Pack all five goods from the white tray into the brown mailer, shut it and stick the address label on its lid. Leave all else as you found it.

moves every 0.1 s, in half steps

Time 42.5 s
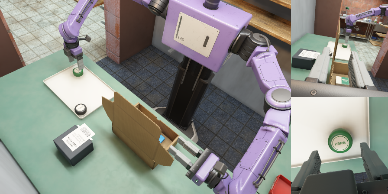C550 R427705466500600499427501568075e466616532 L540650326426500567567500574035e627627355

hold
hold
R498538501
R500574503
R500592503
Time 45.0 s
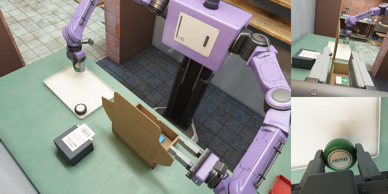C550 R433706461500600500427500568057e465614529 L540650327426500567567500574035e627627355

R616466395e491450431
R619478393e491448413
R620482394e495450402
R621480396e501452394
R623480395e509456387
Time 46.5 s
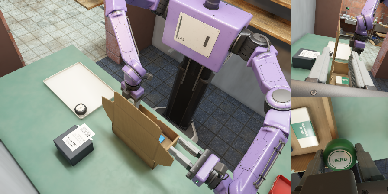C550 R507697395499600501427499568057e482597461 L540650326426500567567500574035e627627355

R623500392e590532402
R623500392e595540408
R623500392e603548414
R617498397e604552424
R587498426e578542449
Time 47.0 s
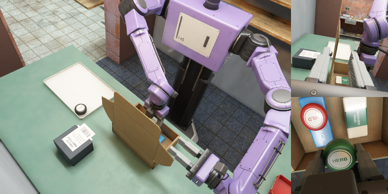C550 R532697373500600501427499568057e502605442 L540650326426500567567500574035e627627355

R547498460
hold
hold
hold
hold
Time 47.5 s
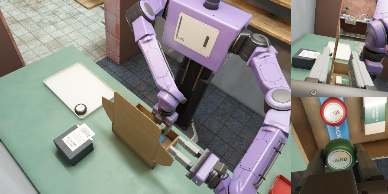C550 R538697368500600500427500568057e508608439 L540650326426500567567500574035e627627355

R500532497
R500564497
R500590500
R498590501
R498574501
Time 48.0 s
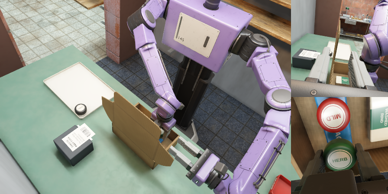C550 R538709368500600501427500568057e510615436 L540650326426500567567500574035e627627355

R501552502e502540493
R500528500e499522498
hold
hold
hold
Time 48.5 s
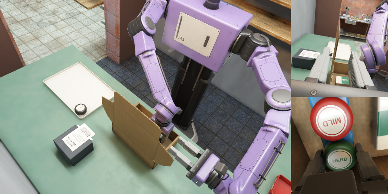C550 R538716368500600500427500568057e510620436 L540650326426500567567500574035e627627355

hold
R500500500500500500510
hold
hold
hold
R498470501
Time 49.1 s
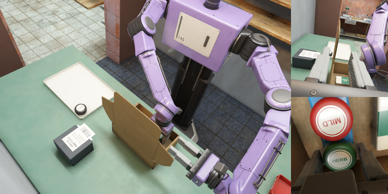C550 R538716368500600500427500568067e510620436 L540650326426500567567500574035e627627355

R496420501
R475386516500502500508e464416528
R440392541e435412548
R405426568e413422564
R380462584e399440579
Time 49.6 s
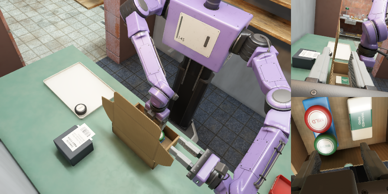C550 R528698375500600500427500569075e501606442 L540650326426500567567500574035e627627355

R367486593e398458584
R364498596e402470592
R362500597e409478597
R364500596e416484601
R364500596e424492605
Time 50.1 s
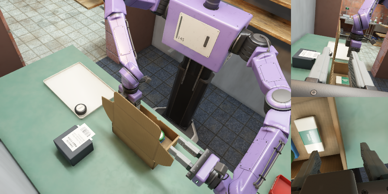C550 R500697394500600499427501569075e481599461 L540650326426500567567500574035e627627355

R362502597e432496608
R357506585e441508600
R352512564e451522581
R346524532e462542548
R344534499e475558511
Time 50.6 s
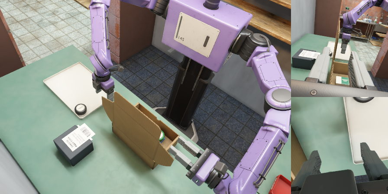C550 R469699408501600500427501568075e469601480 L540650326426500567567500574035e627627355

R343540474
R344542462
R372536467
R419522480
hold
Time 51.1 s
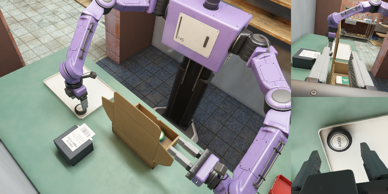C550 R443706402501600501427500568075e468615474 L540650326426500567567500574035e627627355

hold
hold
hold
R502532499
R500562500
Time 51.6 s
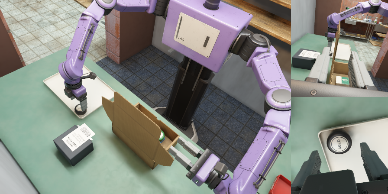C550 R443708402500600500427500569075e468616473 L540650326426500567567500574035e627627355

R501576502e503544485
R498564501e502540490
R495538504
R491518511
R483504514
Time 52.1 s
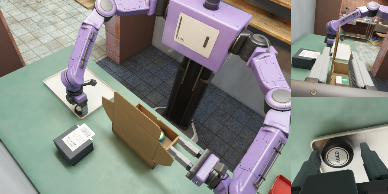C550 R442718403500600500427500568075e468623471 L540650326426500567567500574035e627627355

R483500517
R482500516
R485500516
R492500507
R505500496
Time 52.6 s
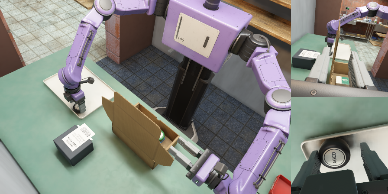C550 R439718405500600500427500568075e467623473 L540650326426500567567500574035e627627355

R509508492
R508516493
R502518499
hold
hold
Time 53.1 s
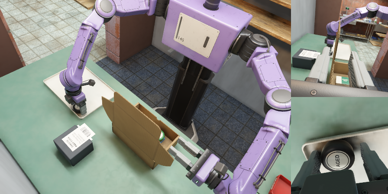C550 R440721404500600500427500568075e468624472 L540650326426500567567500574035e627627355

R500500500500498500497
hold
R502498499500500500497
hold
R500500500500500500497
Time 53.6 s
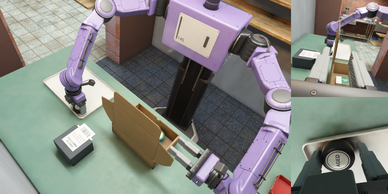C550 R440721404500600500427500568066e468624472 L540650326426500567567500574035e627627355

hold
R501500502500500500497
hold
R500498500500500500497
hold
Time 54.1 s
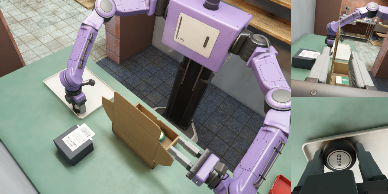C550 R440721404500600500427500568060e468624472 L540650326426500567567500574035e627627355

R500500500500500500497
hold
R500500500500500500497
hold
R500492500
R506454500
R515410503500500500497e492440533
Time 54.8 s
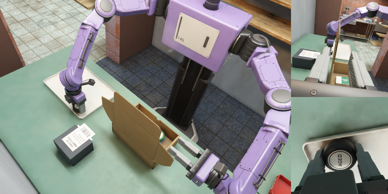C550 R440719404500600500427500568057e468623472 L540650326426500567567500574035e627627355

R550394510e489422546
R588404517
R620432521500500500500
R636450520
R644462514e513442512
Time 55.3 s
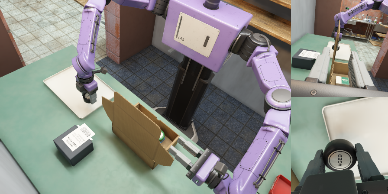C550 R457701407499600500427500568057e467607481 L540650326426500567567500574035e627627355

R644468503e519452494
R641476477e528466462
R633484449e539478432
R625492422e549490410
R616498408e557502401
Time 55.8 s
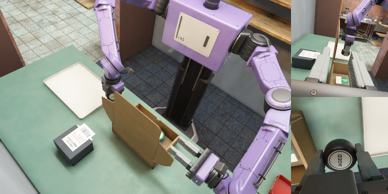C550 R486697402499600500427499568057e473599472 L540650326426500567567500574035e627627355

R614500402e564510400
R613500401e570518403
R611498402e575524406
R606498406e576528416
R576498432
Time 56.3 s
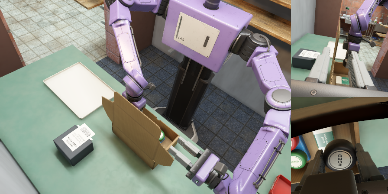C550 R509697381500600501427499568057e488603452 L540650326426500567567500574035e627627355

hold
R511500488
hold
hold
hold
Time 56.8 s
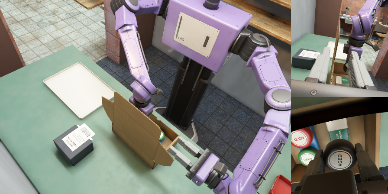C550 R514697377500600500427500568057e492604448 L540650326426500567567500574035e627627355

R500530500
R500560500
R498582501
R500582500e503550485
R500566500
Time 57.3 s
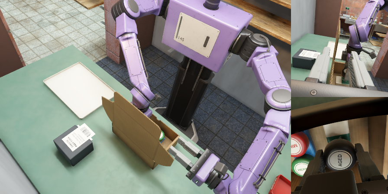C550 R514708376500600500427500568057e493610446 L540650326426500567567500574035e627627355

R501548502
R500526500
hold
hold
hold
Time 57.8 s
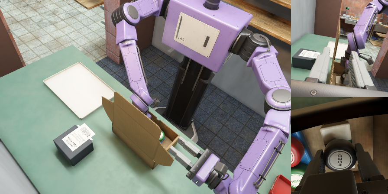C550 R514714376500600500427500568057e493615444 L540650326426500567567500574035e627627355

R500500500500500500511
hold
hold
R501500502
R501492502
R498448501
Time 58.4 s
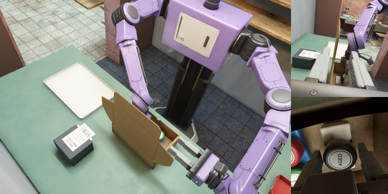C550 R514714376500600500427500568068e493615444 L540650326426500567567500574035e627627355

R496398501499498498497e485440526
R481368511494486500500e468420549
R467372526489470499500e449424570
R446390541483452499497e431438591
R432404550479440500500e418458610
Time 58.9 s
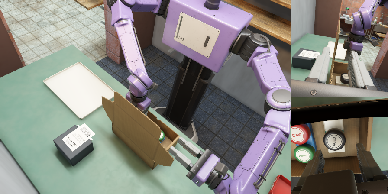C550 R511694379500600496420503561062e486601455 L540650326426500567567500574035e627627355

R423414555476434500497
R422418556476432500500
R422420554475432498497
R424422549476430500500
R426434537475430498497e448538608
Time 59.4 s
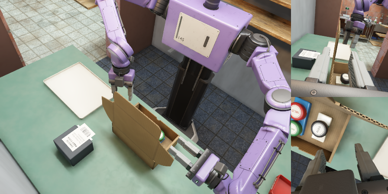C550 R494674391508597478401511511056e470598481 L540650326426500567567500574035e627627355

R430446523474430501500e459546585
R436464505473432499497e469552559
R441476493474432501500e479546534
R448486482476432500497e485546510
R451492476476432500500e489548493
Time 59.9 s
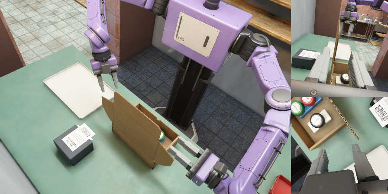C550 R481666392522592468409508460047e463608493 L540650326426500567567500574035e627627355

R451494471473432499497
R454496471475434498500
R467498480480454498497
R484498490490474501500
R497498497496492501497
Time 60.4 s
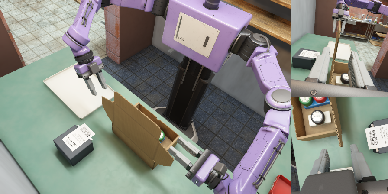C550 R472665388537586466431501427041e462615490 L540650326426500567567500574035e627627355

R500498500
R500500500500502500497
hold
R500502500500500500497 L487500509
R500500500 L464498526500502500500
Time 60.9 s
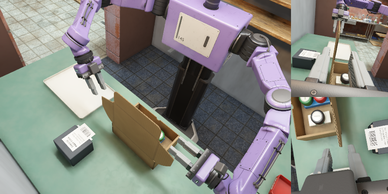C550 R472665387537586466432500427032e462615489 L540650326426500567567500574035e627627355

L446496541
L438494548500502500500
L444496545
L451498542
L466500531500500500496
